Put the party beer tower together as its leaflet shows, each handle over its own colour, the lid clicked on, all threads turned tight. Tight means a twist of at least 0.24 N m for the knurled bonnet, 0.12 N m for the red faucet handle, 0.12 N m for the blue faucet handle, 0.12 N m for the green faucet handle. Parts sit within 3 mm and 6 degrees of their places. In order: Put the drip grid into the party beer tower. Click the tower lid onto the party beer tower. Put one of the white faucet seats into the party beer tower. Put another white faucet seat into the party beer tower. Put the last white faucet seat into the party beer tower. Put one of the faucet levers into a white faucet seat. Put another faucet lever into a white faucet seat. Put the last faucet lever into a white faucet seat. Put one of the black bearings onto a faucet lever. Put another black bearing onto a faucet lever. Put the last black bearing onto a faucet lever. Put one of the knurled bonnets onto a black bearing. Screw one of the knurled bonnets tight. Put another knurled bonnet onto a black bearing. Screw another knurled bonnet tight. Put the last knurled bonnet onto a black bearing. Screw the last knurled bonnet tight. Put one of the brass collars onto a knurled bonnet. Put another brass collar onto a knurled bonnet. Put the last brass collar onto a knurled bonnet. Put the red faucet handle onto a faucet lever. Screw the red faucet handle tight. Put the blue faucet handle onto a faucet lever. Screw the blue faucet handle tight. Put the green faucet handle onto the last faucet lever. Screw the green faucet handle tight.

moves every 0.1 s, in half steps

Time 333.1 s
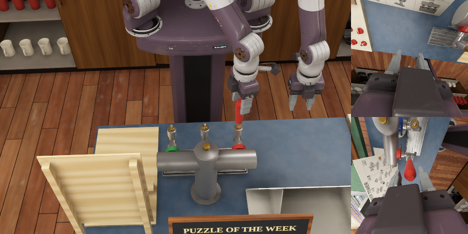C550 R539742460500600500469500595048e500646502 L588757468500600500400500501044e573641503

R465462487500492500500
R435478472500482500500
R416498461500478500500
R407516458500476500500
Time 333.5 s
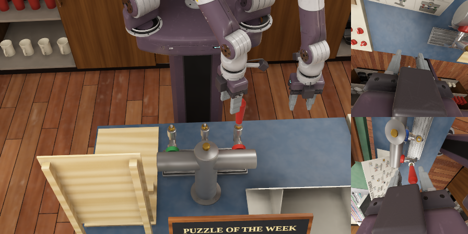C550 R528737454500600500459500591048e493642501 L588757468500600500400500501044e573641502

R407524458500476500500
R407526458500476500500
R407526458500476500500
R406526457498476501500
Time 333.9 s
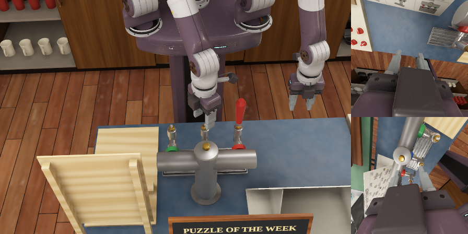C550 R508743444501600500443500582048e484643494 L588757468500600500400500501044e573641503

R406526457498476501500
R406526457500474500500
R405528460500474500500
R405532462498476501500
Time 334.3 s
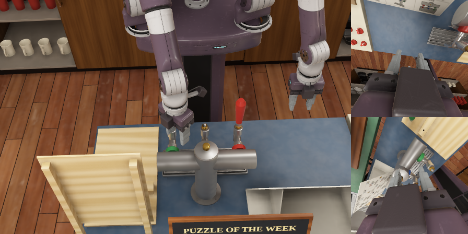C550 R487749435501600500428500569048e475648487 L588757468500600500400500501044e573641503

R407536466498476501500
R407538468498476501500
R405542472498474501500
R405544475498474501500
